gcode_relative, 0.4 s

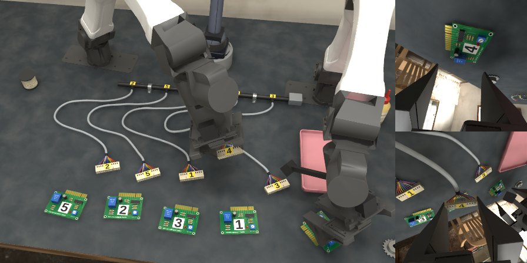R 340 104 95, 23 45 -86, -31 88 37, 51. L 443 332 41, 39 34 -86, -71 71 -4, 75. Camera 842 171 789, -60 -15 -79, -24 97 -1

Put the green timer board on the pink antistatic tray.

T1 G91 G1 X0.0 Y0.0 Z0.0 A0.0 B0.0 C0.0 S46.6
T2 G91 G1 X4.1 Y3.6 Z-25.9 A0.3 B1.7 C1.4 S74.5
